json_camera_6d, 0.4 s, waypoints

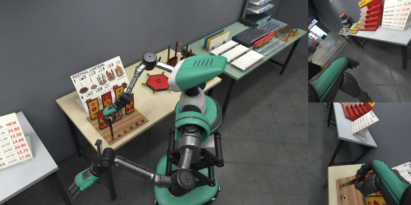R -274 124 1508, -2 72 69, -100 -2 0, 10, tips 15 35 124, 24 60 125, 6 60 125, -10 41 62, -21 39 56. L -290 365 1041, -4 72 69, 94 -21 27, 96, tips 15 12 123, 21 -106 124, 4 -106 125, -13 -107 122, -28 -104 102. Base. Camera 1323, 3 -72 -69
{"right": {"position": [-0.274, 0.124, 1.508], "rotation": [-0.012, 0.694, -0.720, -1.000, -0.022, -0.004], "gripper": 0.010, "thumb": [0.015, 0.035, 0.124], "index": [0.024, 0.060, 0.125], "middle": [0.006, 0.060, 0.125], "ring": [-0.010, 0.041, 0.062], "little": [-0.021, 0.039, 0.056]}, "left": {"position": [-0.290, 0.365, 1.041], "rotation": [-0.342, -0.662, 0.666, 0.939, -0.213, 0.270], "gripper": 0.096, "thumb": [0.015, 0.012, 0.123], "index": [0.021, -0.106, 0.124], "middle": [0.004, -0.106, 0.125], "ring": [-0.013, -0.107, 0.122], "little": [-0.028, -0.104, 0.102]}, "base": [0.000, 0.000, 0.000]}

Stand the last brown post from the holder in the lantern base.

{"right": {"position": [-0.242, 0.047, 1.507], "rotation": [-0.061, 0.691, -0.720, -0.998, -0.058, 0.030], "gripper": 0.000, "thumb": [0.015, 0.039, 0.123], "index": [0.024, 0.058, 0.124], "middle": [0.006, 0.058, 0.124], "ring": [-0.011, 0.042, 0.060], "little": [-0.021, 0.040, 0.055]}, "left": {"position": [-0.290, 0.364, 1.041], "rotation": [-0.342, -0.662, 0.666, 0.939, -0.213, 0.271], "gripper": 0.096, "thumb": [0.015, 0.012, 0.123], "index": [0.021, -0.106, 0.124], "middle": [0.004, -0.106, 0.125], "ring": [-0.013, -0.107, 0.122], "little": [-0.028, -0.104, 0.102]}, "base": [0.000, 0.000, 0.000]}
